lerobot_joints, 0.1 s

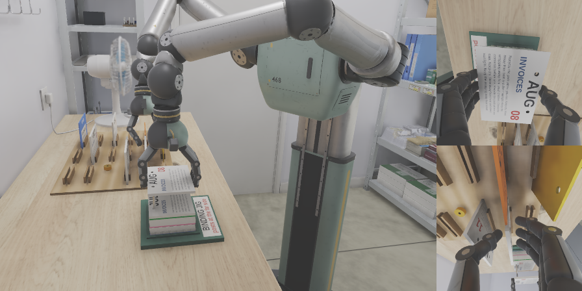R joints -26 132 0 124 -23 16 -2, 463 -318 104, 18 30 -94, -85 52 0, 22, tips 0 -21 145, 23 19 147, 0 19 147, -23 19 147. L joints 111 -1 -120 71 -69 30 -50, 594 -2 124, -2 1 -100, 86 -52 -2, 100, tips 0 60 146, 23 -58 147, 0 -58 147, -23 -59 147. Torso joints 774. Base. Camera 1026 614 485, -65 -68 -34, -73 68 3
{"right_j1.pos": -26.2, "right_j2.pos": 132.1, "right_j3.pos": 0.0, "right_j4.pos": 124.2, "right_j5.pos": -22.5, "right_j6.pos": 16.2, "right_j7.pos": -2.4, "right_grip.pos": 18, "right_thumb_x.pos": 0.0, "right_thumb_y.pos": -21.1, "right_thumb_z.pos": 144.9, "right_index_x.pos": 23.0, "right_index_y.pos": 19.0, "right_index_z.pos": 146.8, "right_middle_x.pos": 0.0, "right_middle_y.pos": 18.9, "right_middle_z.pos": 147.2, "right_ring_x.pos": -23.0, "right_ring_y.pos": 18.9, "right_ring_z.pos": 146.6, "left_j1.pos": 111.3, "left_j2.pos": -0.6, "left_j3.pos": -119.8, "left_j4.pos": 70.6, "left_j5.pos": -69.4, "left_j6.pos": 30.3, "left_j7.pos": -50.4, "left_grip.pos": 80, "left_thumb_x.pos": 0.0, "left_thumb_y.pos": 59.6, "left_thumb_z.pos": 145.5, "left_index_x.pos": 23.0, "left_index_y.pos": -58.4, "left_index_z.pos": 146.8, "left_middle_x.pos": 0.0, "left_middle_y.pos": -58.4, "left_middle_z.pos": 146.8, "left_ring_x.pos": -23.0, "left_ring_y.pos": -58.6, "left_ring_z.pos": 147.2, "t1.pos": 774.0, "forward.pos": 0.0, "left.pos": 0.0, "turn_left.pos": 0.0}

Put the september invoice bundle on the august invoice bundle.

{"right_j1.pos": -26.3, "right_j2.pos": 132.1, "right_j3.pos": 0.0, "right_j4.pos": 124.1, "right_j5.pos": -22.5, "right_j6.pos": 16.3, "right_j7.pos": -2.4, "right_grip.pos": 18, "right_thumb_x.pos": 0.0, "right_thumb_y.pos": -21.9, "right_thumb_z.pos": 144.9, "right_index_x.pos": 23.0, "right_index_y.pos": 19.7, "right_index_z.pos": 146.8, "right_middle_x.pos": 0.0, "right_middle_y.pos": 18.9, "right_middle_z.pos": 147.1, "right_ring_x.pos": -23.0, "right_ring_y.pos": 19.5, "right_ring_z.pos": 146.6, "left_j1.pos": 111.1, "left_j2.pos": -0.7, "left_j3.pos": -119.9, "left_j4.pos": 70.5, "left_j5.pos": -69.3, "left_j6.pos": 30.2, "left_j7.pos": -50.4, "left_grip.pos": 68, "left_thumb_x.pos": 0.0, "left_thumb_y.pos": 48.7, "left_thumb_z.pos": 146.5, "left_index_x.pos": 23.0, "left_index_y.pos": -51.7, "left_index_z.pos": 147.7, "left_middle_x.pos": 0.0, "left_middle_y.pos": -51.7, "left_middle_z.pos": 147.5, "left_ring_x.pos": -23.0, "left_ring_y.pos": -52.1, "left_ring_z.pos": 148.0, "t1.pos": 773.9, "forward.pos": 0.0, "left.pos": 0.0, "turn_left.pos": 0.0}
